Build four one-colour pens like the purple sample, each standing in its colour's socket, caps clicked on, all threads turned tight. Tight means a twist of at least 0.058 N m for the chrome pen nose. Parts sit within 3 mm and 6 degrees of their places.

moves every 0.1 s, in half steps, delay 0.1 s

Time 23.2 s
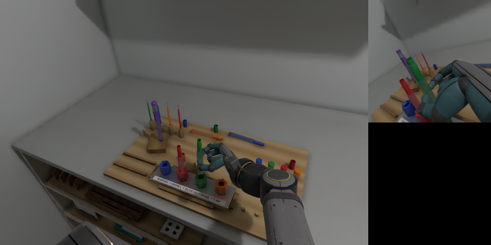C536 R501606354410536525526499596004t514526590i515549591m505537553e512570246

hold
hold
R501506502495496498500
R501512502490494498500
R502516504491496500500
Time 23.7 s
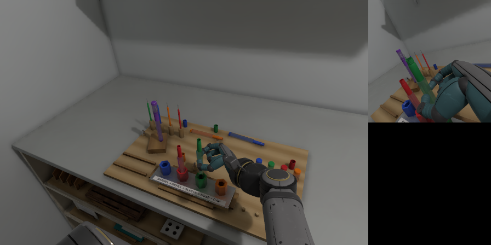C536 R501606354410536524526499597004t514526590i515549591m505537553e512570247

R501518502
R501518502498500501500
R498520501
R499524503
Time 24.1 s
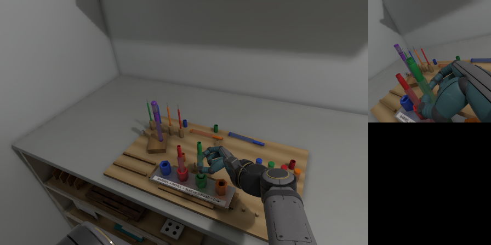C536 R501610354409537521524504597004t514526590i515549591m505537553e514570249

R500528500
R501530502
R500528500
hold
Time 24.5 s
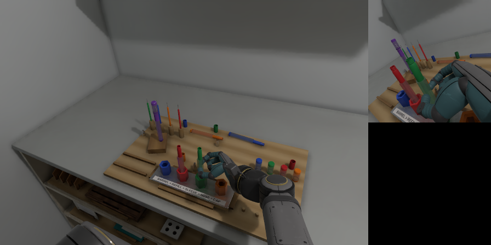C536 R501615354409537521524504597004t514526590i515549591m505537553e514572250

hold
R501502502
hold
R501500502
Rt500504498i500497499
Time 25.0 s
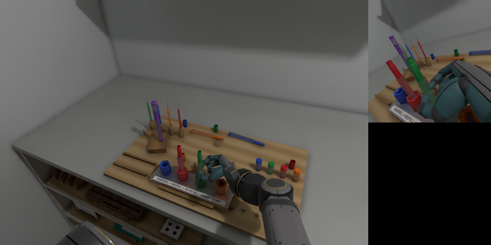C536 R501617354409537521524504597004t515526590i515549591m505537553e515573250

Rt500501500i500499500
Rt500499500i500501500
Rt500499500
Rt500498500i500502500
Rt500497500i500503500
Rt499495500i499507500m500500501
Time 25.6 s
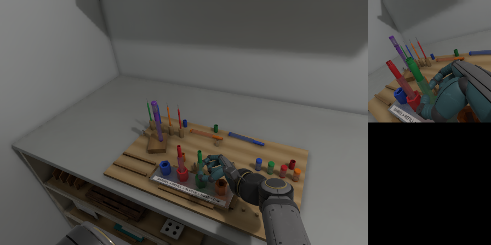C536 R501617354410537521524504597007t515524591i515550592m505537553e515573250

Rm500499505
Rt500499500m500499506
Rm500499506
R503498501m500500504
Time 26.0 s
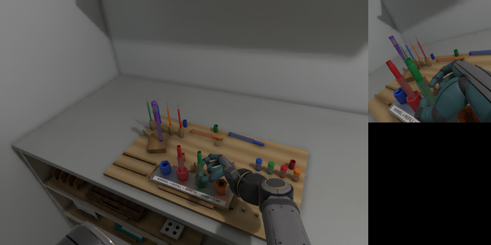C536 R501617355409537521524504597014t514520591i514557592m505536558e515573250

R514488497499500498500t500501500m500500503
R530476498498502492500
R547470513496504482500
R552472532494506470500
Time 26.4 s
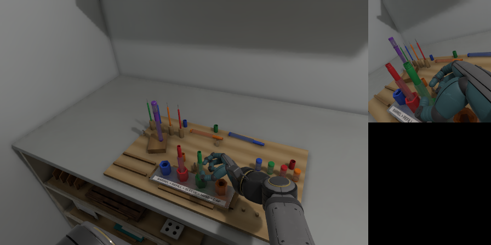C536 R503615354410539521524504597013t514521591i514557592m505536562e514571250

R545482558491508464500
R530492577489510461500
R514500587489510461500
R504506589488510459500
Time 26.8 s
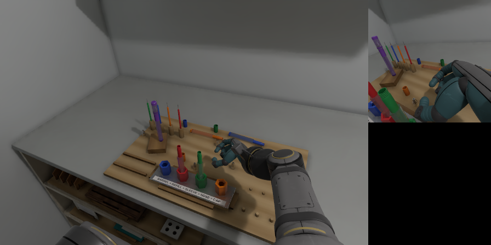C536 R512612363421558522529503596013t514521591i514557592m505536562e515562258

R498512590488510459500
R492516591487510460500
R488518589487510460500
R486520588487510460500
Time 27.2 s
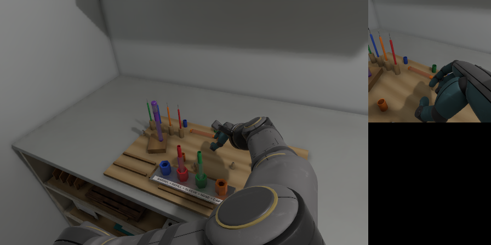C536 R513615380440578520535503593013t514521591i514557592m505536562e514550275

R484522589487510460500
R481524588484510459500
R481526588484510459500
R481526583485510461500
